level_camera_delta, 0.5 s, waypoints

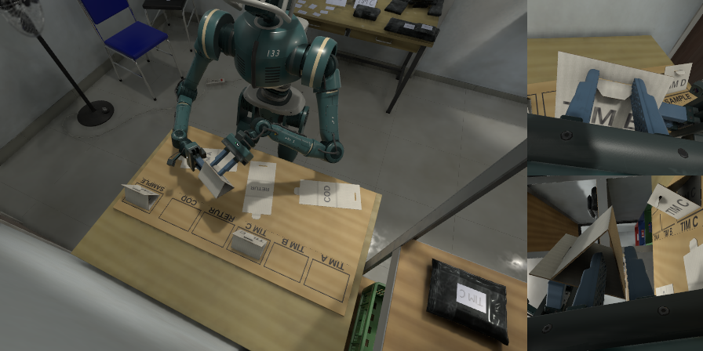R -215 860 536, 63 -1 -78, -12 99 -11, 22. L -163 788 510, -73 35 -59, -63 -2 77, 35. Base. Camera 1050, 0 85 52, 100 0 0

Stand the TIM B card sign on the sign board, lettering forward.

R410490586505492495549 L555509463503489497496 B500500500
